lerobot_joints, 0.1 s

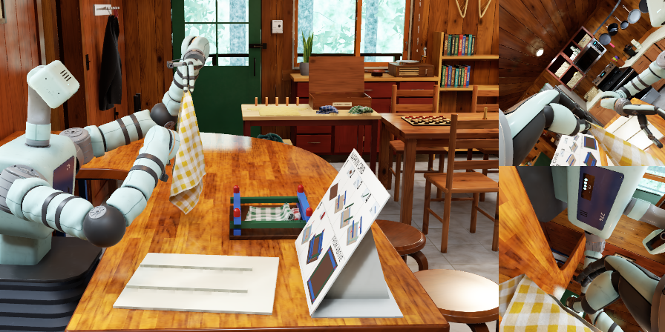R joints 75 53 -36 115 150 -68 -86, 400 10 1206, 32 82 -48, -92 39 4, 30, tips 13 18 105, 18 60 105, 3 60 105. L joints 98 53 -24 80 153 -95 9, 472 77 1400, 2 -52 -85, -4 85 -52, 0, tips 12 -38 104, 18 -41 105, 4 -34 103. Torso joints 262. Base. Camera 695 -1695 1626, -3 97 -24, 100 3 0
{"right_j1.pos": 74.8, "right_j2.pos": 52.7, "right_j3.pos": -35.7, "right_j4.pos": 115.0, "right_j5.pos": 149.7, "right_j6.pos": -68.3, "right_j7.pos": -85.8, "right_grip.pos": 37, "right_thumb_x.pos": 12.8, "right_thumb_y.pos": 17.9, "right_thumb_z.pos": 104.7, "right_index_x.pos": 17.7, "right_index_y.pos": 60.5, "right_index_z.pos": 105.4, "right_middle_x.pos": 3.2, "right_middle_y.pos": 60.3, "right_middle_z.pos": 105.1, "left_j1.pos": 97.7, "left_j2.pos": 52.9, "left_j3.pos": -24.0, "left_j4.pos": 80.1, "left_j5.pos": 153.0, "left_j6.pos": -95.0, "left_j7.pos": 8.8, "left_grip.pos": 0, "left_thumb_x.pos": 11.5, "left_thumb_y.pos": -37.7, "left_thumb_z.pos": 103.8, "left_index_x.pos": 18.3, "left_index_y.pos": -41.2, "left_index_z.pos": 105.2, "left_middle_x.pos": 3.6, "left_middle_y.pos": -33.8, "left_middle_z.pos": 102.5, "t1.pos": 262.1, "forward.pos": 0.0, "left.pos": 0.0, "turn_left.pos": 0.0}

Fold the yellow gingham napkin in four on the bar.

{"right_j1.pos": 75.7, "right_j2.pos": 50.0, "right_j3.pos": -36.8, "right_j4.pos": 113.5, "right_j5.pos": 148.9, "right_j6.pos": -69.6, "right_j7.pos": -87.1, "right_grip.pos": 37, "right_thumb_x.pos": 13.0, "right_thumb_y.pos": 18.3, "right_thumb_z.pos": 104.7, "right_index_x.pos": 17.7, "right_index_y.pos": 60.7, "right_index_z.pos": 105.4, "right_middle_x.pos": 3.2, "right_middle_y.pos": 59.4, "right_middle_z.pos": 104.3, "left_j1.pos": 97.7, "left_j2.pos": 52.9, "left_j3.pos": -24.0, "left_j4.pos": 79.9, "left_j5.pos": 153.1, "left_j6.pos": -95.0, "left_j7.pos": 8.7, "left_grip.pos": 0, "left_thumb_x.pos": 16.2, "left_thumb_y.pos": -63.7, "left_thumb_z.pos": 89.9, "left_index_x.pos": 14.8, "left_index_y.pos": -19.7, "left_index_z.pos": 93.4, "left_middle_x.pos": 5.0, "left_middle_y.pos": -28.7, "left_middle_z.pos": 98.9, "t1.pos": 262.1, "forward.pos": 0.2, "left.pos": -0.2, "turn_left.pos": 0.0}
